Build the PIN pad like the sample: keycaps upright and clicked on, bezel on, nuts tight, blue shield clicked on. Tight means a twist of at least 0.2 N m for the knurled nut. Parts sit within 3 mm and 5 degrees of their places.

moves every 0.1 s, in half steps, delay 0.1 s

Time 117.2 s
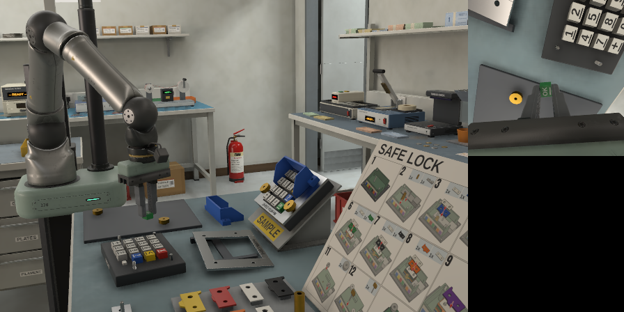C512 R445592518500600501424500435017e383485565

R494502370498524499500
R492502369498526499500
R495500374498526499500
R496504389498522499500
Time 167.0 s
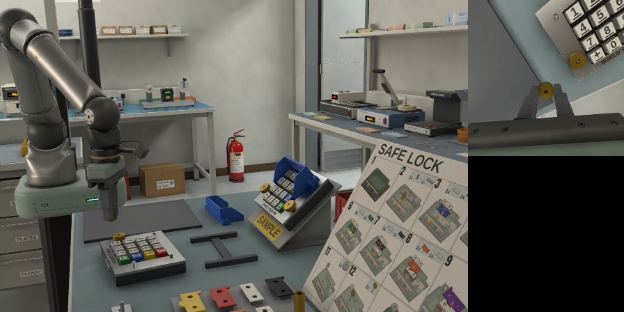C512 R426591513499600501496501400024e366483562

R550500400499414497500
R550502400499412497500
R550502399498412499500
R549500402498414499500
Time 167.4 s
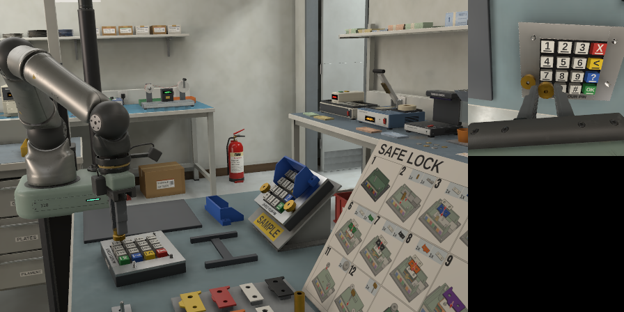C512 R437591490500600501559501419024e369501546

R550500407498418499500
R541504419498430499500
R536508434498442499500
R522508459498462499500
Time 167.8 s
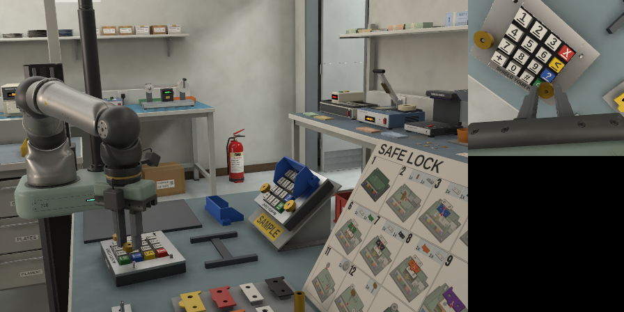C512 R446592471500600501593500464024e383524537

R512508483498482499500
R506504496
hold
R502500501
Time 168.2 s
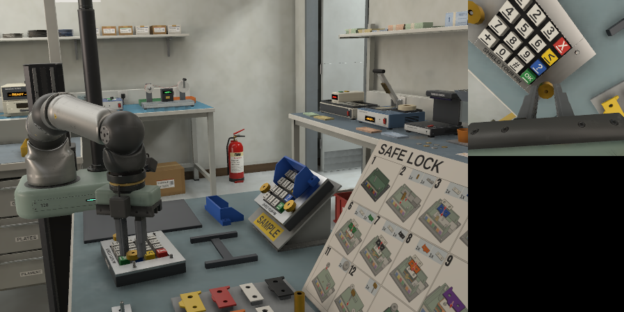C512 R448593467500600500597500476024e392534537

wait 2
R500500500
R500502500
R500506500
R500510500
R498512499
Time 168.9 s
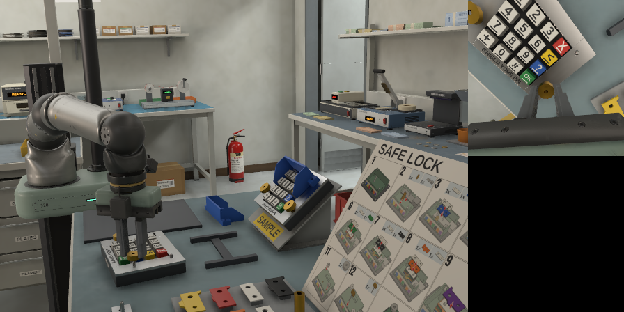C512 R448594467500600500597500476024e391534537

R498510499500502500500
R500508500500538500500
R500504500500582500500
R500502500500604500500
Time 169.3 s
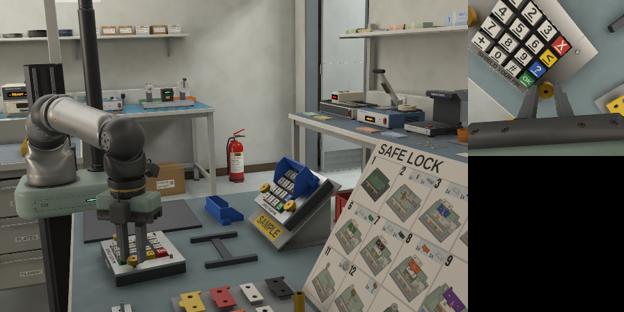C512 R448596467500600500594500465024e391534537

R500502500500608500500
R500502500500608500500
R500500500500610500500e504502499
R500500500500610500500
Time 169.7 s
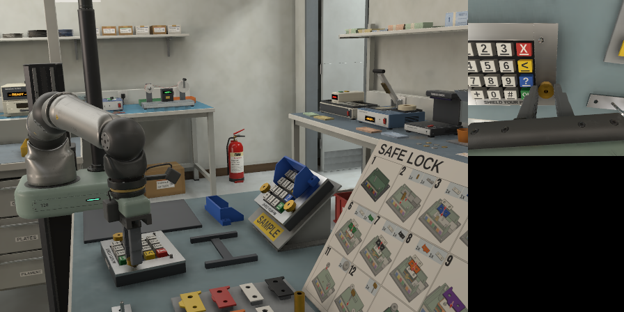C512 R448596467500600500539500408024e392533538

R500500500500610500500
R500500500502610501500
R500500500500608500500
R500500500500608500500
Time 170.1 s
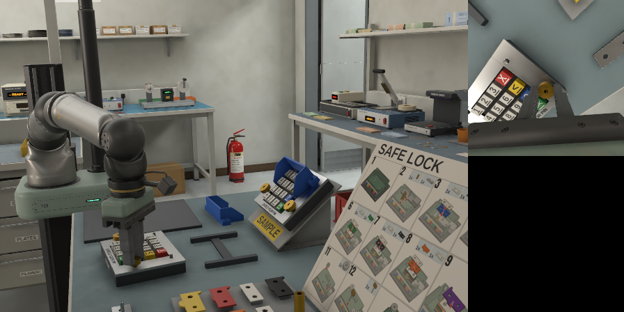C512 R448596467500600500457500410024e393533539

R500500500500610500500
R502500501500610500500
R502500501500608500500
R502498501500610500500e500498500
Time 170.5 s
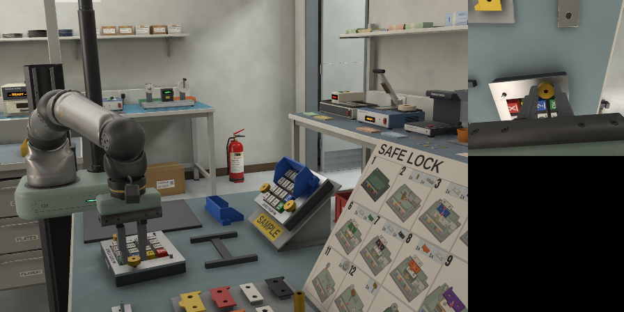C512 R448596467500600500404500471024e394532540

R500498500500610500500
R500498500500608500500
R502498501500608500500
R502498501500610500500
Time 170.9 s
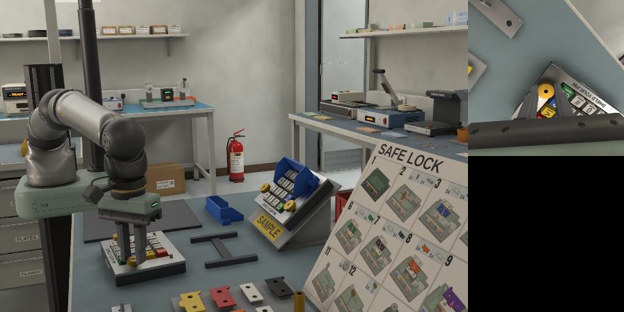C512 R448596467500600500415500552024e395532540

R502498501500610500500
R502498501500610500500
R503498499498610499500
R503498499498610499500
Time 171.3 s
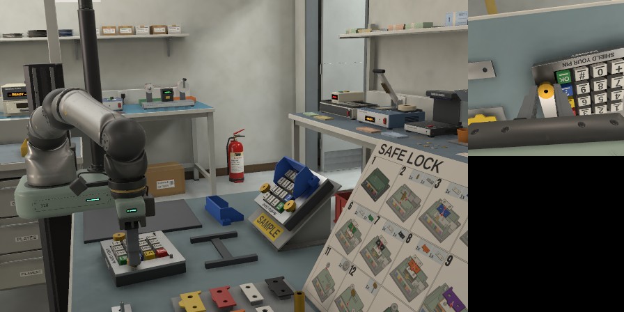C512 R448596467500600500482500598024e397531541

R501498498498606499500
R503498499498580499500
R503498499500550500500
R503498499500524500500
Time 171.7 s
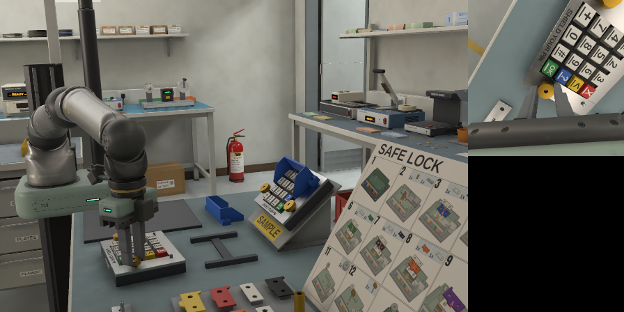C512 R448596467500600500554500584024e398531542

hold
hold
R501498498499500497514
R501498498499500497507
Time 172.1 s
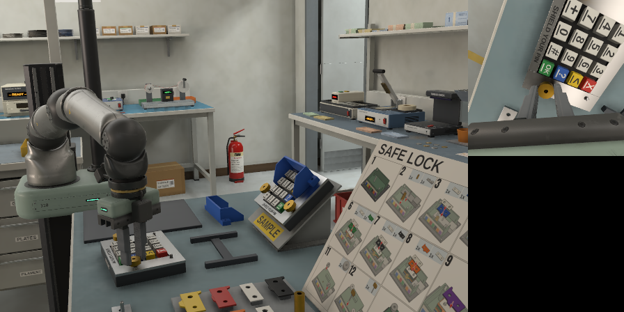C512 R448596467499600501562500578024e399531542

R500498500500496500500
R500500500500458500500
R500502500500412500500
R498502499500390500500
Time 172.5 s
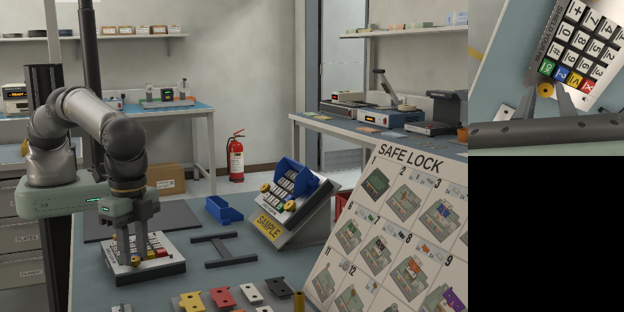C512 R448596467500600500552500586031e398531542

R500502500500384500500e485502493
R500500500500382500500
R498500499500382500500
R500500500500384500500
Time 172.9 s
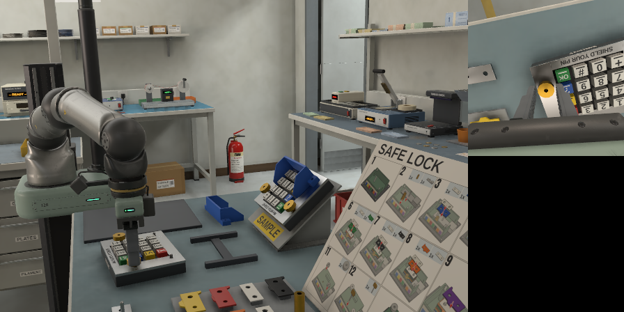C512 R448596466500600500468500595031e396531540

R500498500500384500500
R500500500500382500500
R500502500500384500500
R500500500500384500500
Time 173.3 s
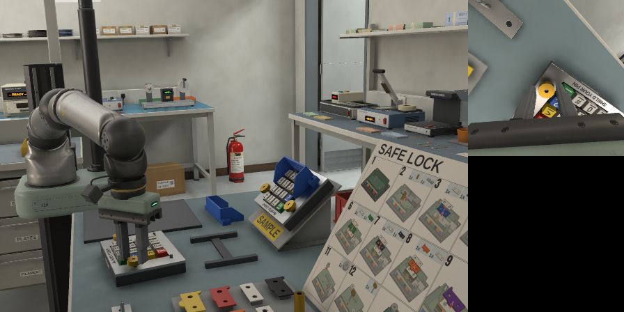C512 R448596466500600500406500534031e395531540

R499500502500382500500
R500500500500382500500
R500500500500384500500
R500500500500384500500
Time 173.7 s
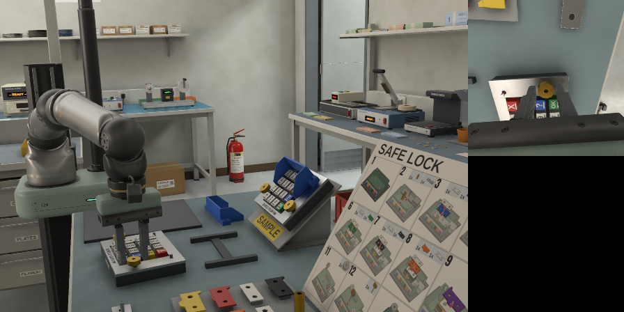C512 R448596467500600500415500448031e394532539

R498498499500382500500
R500500500500382500500e494510494
R502502501500384500500
R500500500500384500500
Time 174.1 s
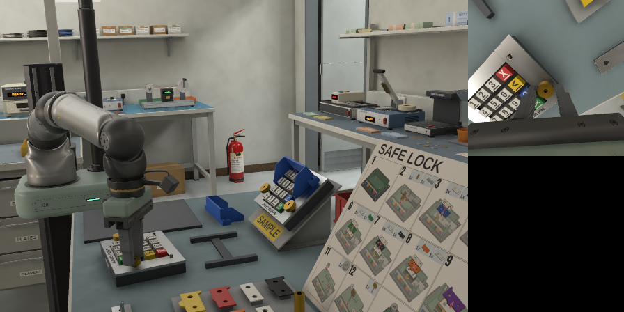C512 R448596467500600501488501401031e393533538

R500500500498382499500
R500500500498382499500
R500500500500384500500
R500500500500384500500
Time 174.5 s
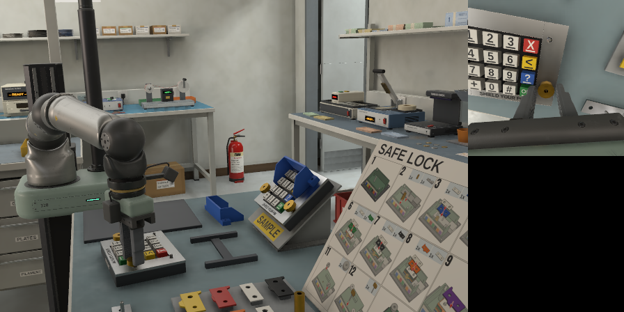C512 R448596467500600500570500429031e391534537

R500500500500386500500
R500500500500412500500
R502502501500448500481
R500500500500476500500
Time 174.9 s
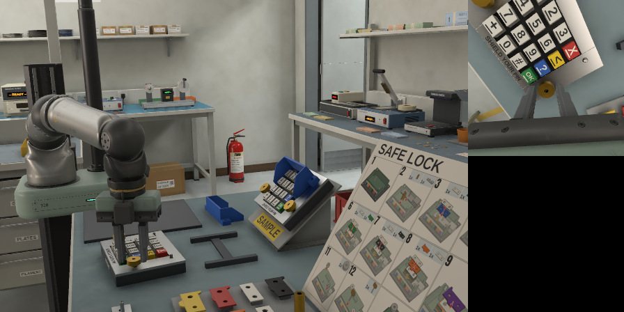C512 R448596467500600500600500501031e391535537

hold
hold
R501500498498504499500
R501500498498542499500
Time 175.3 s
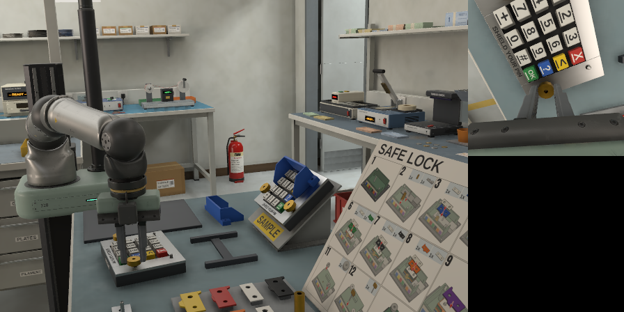C512 R448596467500600500599500511024e391535537

R501500498500588500500e500502500
R501500498500612500500
R500500500500618500500
R500500500500618500500
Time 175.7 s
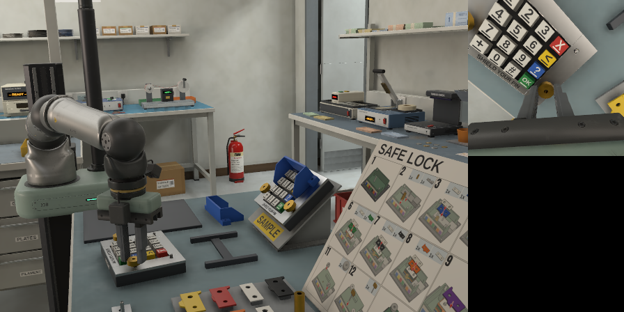C512 R448596467500600500591500458024e391534537

R500500500500618500500
R500500500500616500500
R500500500500616500500
R500500500500618500500
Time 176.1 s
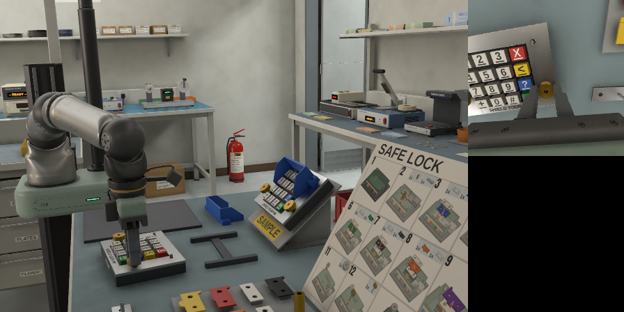C512 R448596467500600500523500403024e392533538

R500500500500618500500e504502499
R500500500500616500500
R500500500500616500500
R500500500500618500500
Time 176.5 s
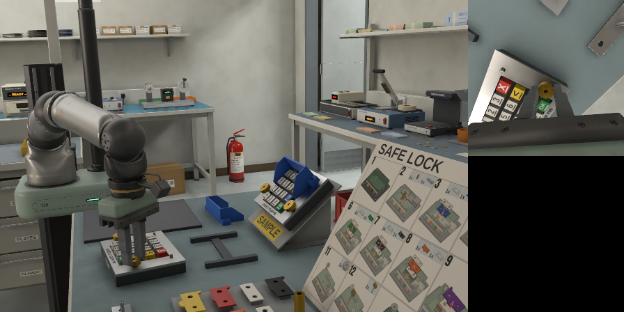C512 R448596467500600500438500421024e393532538

R500500500500618500500
R500500500500618500500
R500500500500618500500
R500500500500616500500
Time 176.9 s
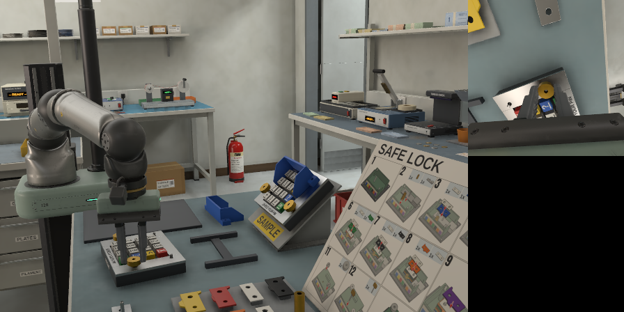C512 R448596467500600500400500499024e395532540

R500500500500616500500
R500500500500616500500
R500500500500618500500e500500500
R500500500500618500500
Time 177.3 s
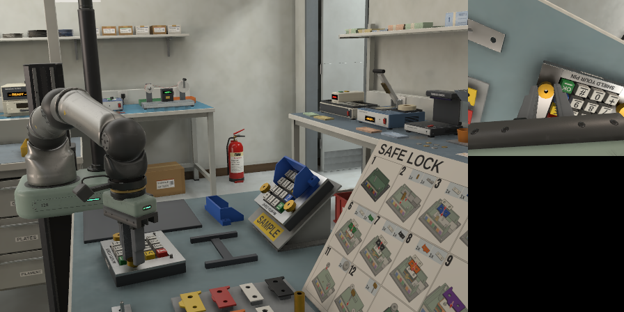C512 R448596467500600500437500578024e396531541

R500500500500616500500
R500500500500616500500
R500500500498616499500
R500500500498588499500
